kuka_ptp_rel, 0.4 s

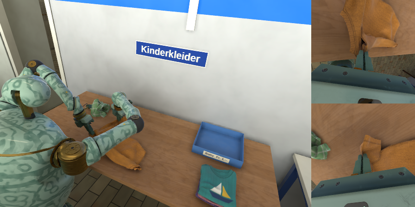R joints 103 22 -90 80 114 -89 98, 618 -68 912, 18 19 -96, -22 -95 -23, 2. L joints 142 10 -115 124 112 -45 116, 372 -52 959, 14 -35 -93, -10 -94 33, 3. Torso joints 232. Base. Camera -220 -704 1665, 79 34 -51, 43 -90 6

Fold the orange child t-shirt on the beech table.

R: PTP_REL {A1 1.67, A2 10.30, A3 8.49, A4 1.65, A5 5.10, A6 0.56, A7 -13.79}
R: GRIP(0.0)
L: PTP_REL {A1 3.18, A2 2.76, A3 6.54, A4 -1.86, A5 -0.68, A6 2.36, A7 -0.06}
L: GRIP(0.0)
